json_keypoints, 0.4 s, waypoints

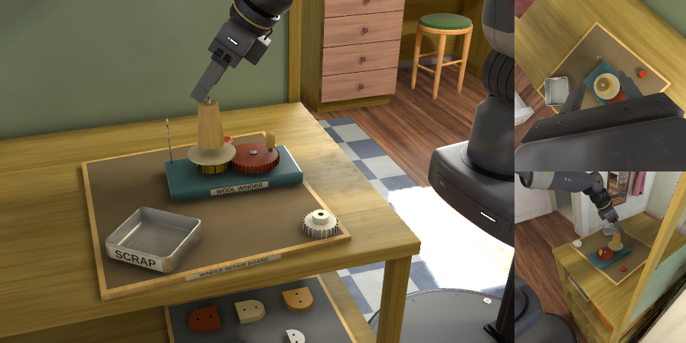R 597 -121 186, 45 -34 -82, -59 -80 1, 64. Base. Camera 846 663 499, -34 -80 -50, -92 40 -2
{"arm": {"points": [543.0, -80.0, 285.2, 622.3, -87.5, 186.2, 572.5, -154.9, 186.8]}, "base": [0.0, 0.0, 0.000]}

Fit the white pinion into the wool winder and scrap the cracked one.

{"arm": {"points": [543.4, -81.0, 279.6, 622.9, -88.6, 180.8, 573.1, -156.0, 181.4]}, "base": [-0.2, -0.2, 0.000]}
